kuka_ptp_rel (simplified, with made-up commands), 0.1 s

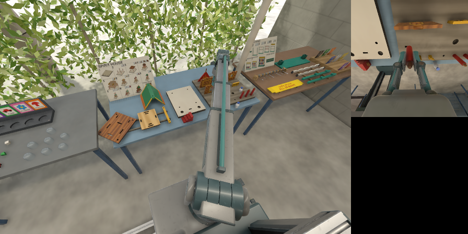R joints 33 93 164 192 0 -93 -33, 733 -445 149, 0 0 -100, 1 -100 0, 16. Torso joints 629. Base. Camera 25 144 832, 58 -21 -79, -34 -94 0

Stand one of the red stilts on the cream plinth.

PTP_REL {A1 -1.93, A2 0.01, A3 0.1, A4 -0.1, A5 0.00, A6 0.00, A7 1.93}
GRIP(0.0)
